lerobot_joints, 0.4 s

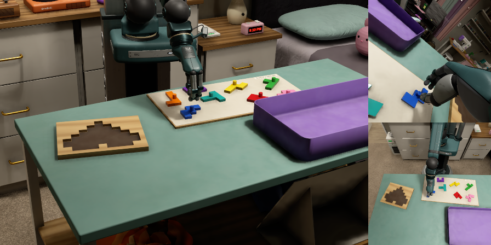R joints -6 22 105 15 0, 635 71 71, 0 0 -100, 100 10 0, 20, tips 15 29 125, 24 64 126, 6 64 126. Torso joints 485. Camera 2045 -248 712, -87 18 -45, 20 98 1
{"j1.pos": -5.6, "j2.pos": 22.5, "j3.pos": 105.5, "j4.pos": 15.3, "j5.pos": -0.1, "grip.pos": 21, "thumb_x.pos": 15.3, "thumb_y.pos": 28.9, "thumb_z.pos": 124.6, "index_x.pos": 23.9, "index_y.pos": 64.1, "index_z.pos": 125.5, "middle_x.pos": 6.0, "middle_y.pos": 64.1, "middle_z.pos": 125.6, "t1.pos": 485.2}

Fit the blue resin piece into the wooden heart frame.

{"j1.pos": -5.6, "j2.pos": 23.9, "j3.pos": 106.5, "j4.pos": 12.7, "j5.pos": -0.1, "grip.pos": 21, "thumb_x.pos": 15.2, "thumb_y.pos": 28.5, "thumb_z.pos": 124.5, "index_x.pos": 24.0, "index_y.pos": 64.1, "index_z.pos": 125.5, "middle_x.pos": 6.0, "middle_y.pos": 63.7, "middle_z.pos": 125.6, "t1.pos": 485.2}
